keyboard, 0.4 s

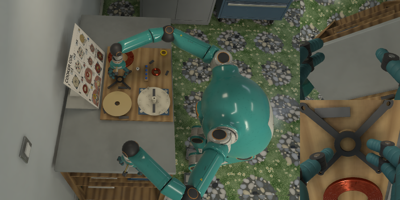R -124 1484 1047, 1 100 -2, -100 1 0, 48, tips 0 -33 145, 12 32 147, -12 32 147. L -30 1401 455, 0 100 0, -92 0 39, 77, tips 0 48 146, 12 -46 147, -12 -46 147. Base. Camera 1552, 4 86 51, 100 -4 0

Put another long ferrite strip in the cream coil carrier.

R> a1 f1 w1
